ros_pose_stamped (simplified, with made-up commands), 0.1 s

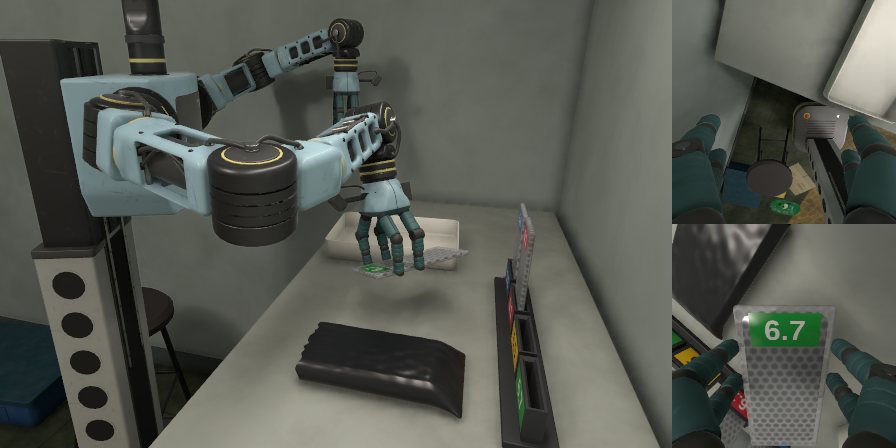R 464 -225 98, 15 -24 -96, -34 90 -27, 82, tips 19 -48 131, 19 50 131, -19 49 131, -19 -49 131. L 443 300 245, 0 0 -100, 0 -100 0, 112, tips 19 66 131, 19 -66 131, -19 -66 131, -19 66 131. Base. Camera 312 -908 412, 8 94 -34, 100 -9 0
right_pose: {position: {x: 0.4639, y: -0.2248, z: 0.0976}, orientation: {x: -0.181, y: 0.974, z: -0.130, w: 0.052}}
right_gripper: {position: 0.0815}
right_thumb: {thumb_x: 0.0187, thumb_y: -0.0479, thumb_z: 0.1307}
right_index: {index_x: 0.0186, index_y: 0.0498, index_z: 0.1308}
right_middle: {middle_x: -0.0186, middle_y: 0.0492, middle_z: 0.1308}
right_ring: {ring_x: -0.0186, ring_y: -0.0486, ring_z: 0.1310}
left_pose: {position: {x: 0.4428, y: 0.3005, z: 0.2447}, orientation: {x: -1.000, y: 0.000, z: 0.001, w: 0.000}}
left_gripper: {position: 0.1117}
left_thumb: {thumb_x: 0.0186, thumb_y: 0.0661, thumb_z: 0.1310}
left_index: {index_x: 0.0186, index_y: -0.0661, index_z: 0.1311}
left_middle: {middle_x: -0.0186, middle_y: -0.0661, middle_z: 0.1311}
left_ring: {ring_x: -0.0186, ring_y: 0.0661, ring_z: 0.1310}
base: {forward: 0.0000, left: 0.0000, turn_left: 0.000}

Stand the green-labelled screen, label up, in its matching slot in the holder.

right_pose: {position: {x: 0.4695, y: -0.2494, z: 0.1207}, orientation: {x: -0.299, y: 0.927, z: -0.214, w: 0.067}}
right_gripper: {position: 0.0666}
right_thumb: {thumb_x: 0.0186, thumb_y: -0.0408, thumb_z: 0.1309}
right_index: {index_x: 0.0186, index_y: 0.0399, index_z: 0.1317}
right_middle: {middle_x: -0.0186, middle_y: 0.0385, middle_z: 0.1315}
right_ring: {ring_x: -0.0186, ring_y: -0.0399, ring_z: 0.1317}
left_pose: {position: {x: 0.4429, y: 0.3002, z: 0.2447}, orientation: {x: -1.000, y: -0.001, z: 0.001, w: 0.000}}
